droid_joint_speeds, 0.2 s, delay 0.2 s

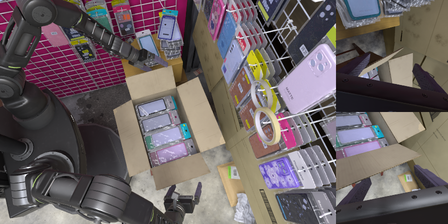R joints 16 46 -41 103 83 55 -4, 505 -412 699, 54 39 -74, 83 -40 39, 110. L joints -9 43 -22 111 123 21 109, 639 171 747, 62 -28 -73, 59 -44 68, 110. Torso joints 479. Camera 417 -408 1722, 16 32 -94, 90 -44 0

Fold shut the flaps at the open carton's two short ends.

[-0.53, -0.29, -0.06, 0.44, 0.15, -0.30, 0.05, 0.00, -0.38, 0.03, -0.04, 0.07, 0.17, 0.01, 0.21, 0.00, 0.000]
